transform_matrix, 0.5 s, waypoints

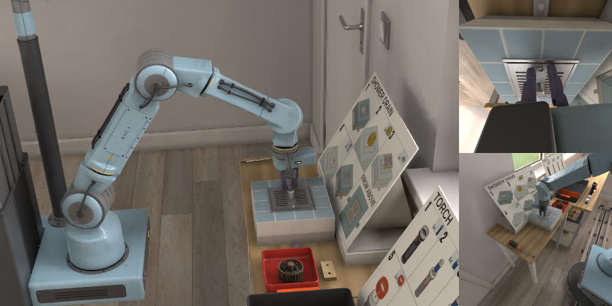R 567 -9 90, 0 0 -100, 97 23 0, 18. Base. Camera 404 -1583 1078, 1 87 -49, 100 -5 -5
matrix: -0.234 0.972 0.004 0.567 0.972 0.234 0.000 -0.009 -0.001 0.004 -1.000 0.090; gripper: 0.018
base: 0.000 0.000 0.000

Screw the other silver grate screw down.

matrix: -0.920 0.392 0.005 0.572 0.392 0.920 0.000 -0.015 -0.004 0.002 -1.000 0.089
